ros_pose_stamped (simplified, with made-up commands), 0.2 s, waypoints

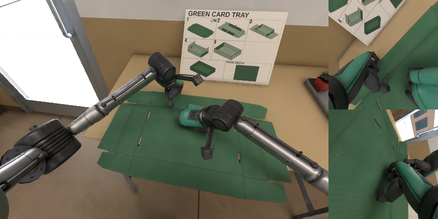R 497 -16 799, 38 -17 -91, 29 95 -6, 24, tips 16 18 106, 17 72 104, 7 43 74, -10 40 66, -21 39 60. L 581 62 838, -13 3 -99, -96 23 13, 30, tips 16 -18 107, 15 -82 108, 6 -44 74, -10 -40 66, -21 -39 60. Base. Head 10 40. Camera 142 15 1282, 66 14 -74, 18 -98 -2
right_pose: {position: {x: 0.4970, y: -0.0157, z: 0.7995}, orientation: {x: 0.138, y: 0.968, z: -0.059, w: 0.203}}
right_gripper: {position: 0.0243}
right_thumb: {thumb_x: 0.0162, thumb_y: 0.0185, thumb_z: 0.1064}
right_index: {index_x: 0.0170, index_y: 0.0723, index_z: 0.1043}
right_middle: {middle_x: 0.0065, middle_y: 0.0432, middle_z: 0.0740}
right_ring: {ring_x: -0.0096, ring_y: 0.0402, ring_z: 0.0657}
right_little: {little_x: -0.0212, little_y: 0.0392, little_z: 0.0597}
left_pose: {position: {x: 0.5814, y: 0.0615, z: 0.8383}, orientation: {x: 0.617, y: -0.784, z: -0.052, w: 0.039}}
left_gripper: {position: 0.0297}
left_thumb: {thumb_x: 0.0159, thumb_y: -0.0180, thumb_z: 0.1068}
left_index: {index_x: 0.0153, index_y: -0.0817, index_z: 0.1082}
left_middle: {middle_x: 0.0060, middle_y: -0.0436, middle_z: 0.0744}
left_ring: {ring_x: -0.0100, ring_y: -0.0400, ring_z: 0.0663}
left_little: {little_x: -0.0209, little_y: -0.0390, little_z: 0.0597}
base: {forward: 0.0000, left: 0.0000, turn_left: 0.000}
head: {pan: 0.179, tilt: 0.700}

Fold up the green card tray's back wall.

right_pose: {position: {x: 0.4942, y: -0.0201, z: 0.7829}, orientation: {x: 0.135, y: 0.968, z: -0.075, w: 0.197}}
right_gripper: {position: 0.0277}
right_thumb: {thumb_x: 0.0167, thumb_y: 0.0184, thumb_z: 0.1066}
right_index: {index_x: 0.0155, index_y: 0.0789, index_z: 0.1111}
right_middle: {middle_x: 0.0066, middle_y: 0.0432, middle_z: 0.0741}
right_ring: {ring_x: -0.0097, ring_y: 0.0402, ring_z: 0.0657}
right_little: {little_x: -0.0206, little_y: 0.0393, little_z: 0.0599}
left_pose: {position: {x: 0.5514, y: 0.0639, z: 0.8365}, orientation: {x: 0.584, y: -0.812, z: -0.023, w: 0.016}}
left_gripper: {position: 0.0139}
left_thumb: {thumb_x: 0.0159, thumb_y: -0.0181, thumb_z: 0.1068}
left_index: {index_x: 0.0168, index_y: -0.0693, index_z: 0.1052}
left_middle: {middle_x: 0.0060, middle_y: -0.0430, middle_z: 0.0740}
left_ring: {ring_x: -0.0106, ring_y: -0.0398, ring_z: 0.0658}
left_little: {little_x: -0.0211, little_y: -0.0391, little_z: 0.0594}
base: {forward: -0.0002, left: 0.0000, turn_left: 0.000}
head: {pan: 0.178, tilt: 0.698}
